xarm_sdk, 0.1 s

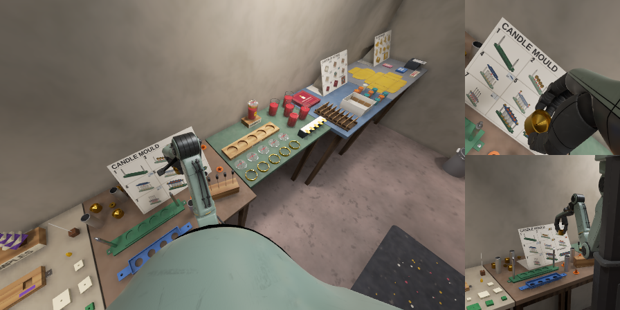R 554 148 263, 1 0 -100, 84 54 1, 38, tips 20 27 148, 30 83 150, 8 84 149, -13 52 68. Base. Camera 105 -13 861, 62 -11 -78, -17 -99 0
arm.set_servo_cartesian([553.6, 148.4, 263.1, 179.4, 0.5, 122.5])
arm.set_gripper_position(277)
arm.move_thumb(19.9, 27.1, 148.3)
arm.move_index(30.4, 83.5, 149.8)
arm.move_middle(8.2, 84.1, 149.3)
arm.move_ring(-13.5, 52.2, 67.7)
base.move(0.0, 0.0, 0.0)

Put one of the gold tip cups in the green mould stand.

arm.set_servo_cartesian([521.0, 189.7, 259.0, 180.1, -0.2, 123.5])
arm.set_gripper_position(167)
arm.move_thumb(20.8, 37.7, 146.3)
arm.move_index(29.7, 78.7, 148.7)
arm.move_middle(8.1, 78.3, 147.5)
arm.move_ring(-13.5, 52.3, 67.7)
base.move(0.2, 0.0, 0.0)
